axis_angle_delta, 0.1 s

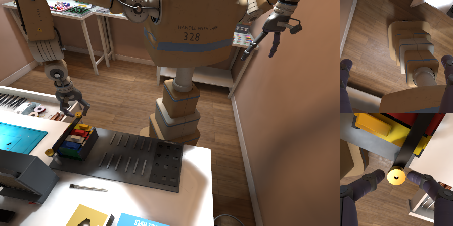R 89 -585 121, 0 0 -100, -14 -99 0, 33, tips 0 -25 146, 0 24 147. L 281 144 438, 0 0 -100, 0 -100 0, 126, tips 0 75 146, 0 -74 147. Base. Camera 682 -431 689, -61 33 -72, 38 92 11

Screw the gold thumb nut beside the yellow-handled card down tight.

right position: 0.0 0.1 0.0; rotation: 0.06 0.06 -1.00 1.0; gripper: 2.7; thumb: 0.0 0.4 0.0; index: 0.0 -0.5 0.0
left position: 0.0 0.0 0.0
base: 0.0 0.0 0.0
